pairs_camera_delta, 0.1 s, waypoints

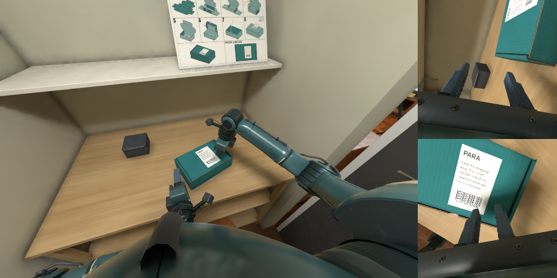R 49 55 648, -16 58 80, 39 -71 59, 25. L -109 148 516, -25 -47 85, 14 85 51, 60. Base. Head -14 43. Camera 608, 0 -73 -68

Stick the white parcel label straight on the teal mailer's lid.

R: position x=+75 y=-39 z=-2 rotation rx=+6.4 ry=+3.0 rz=+17.5 grip=+36 | L: position x=+1 y=+0 z=+1 rotation rx=+0.0 ry=-0.2 rz=+0.3 | base forward=+0 left=+0 turn_left=+0.0 | head pan=+0.2 tilt=+0.0
